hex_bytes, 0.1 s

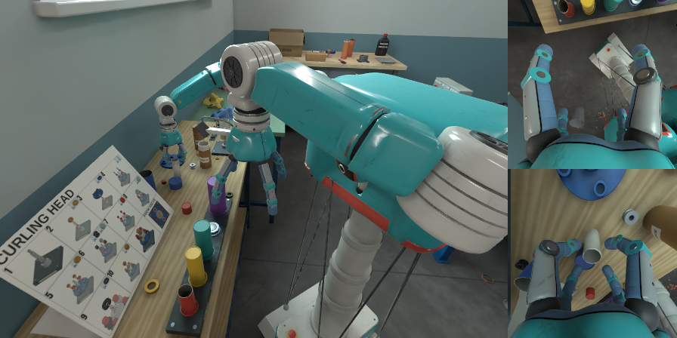R -311 569 891, 0 100 -1, 93 0 -36, 48, tips 0 -30 123, 32 0 123, 0 32 123, -31 0 123. L -1 307 388, 0 100 0, -52 0 86, 126, tips 0 73 123, 73 0 123, 0 -73 123, -73 0 123. Base. Camera 663, 1 57 82, 100 -2 0

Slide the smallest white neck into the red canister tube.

7FD80382D800800800AAD8008107F97ED8007F98007EE7F981E8007F9800800800800800800000800800800800800800800800800800800800800800800
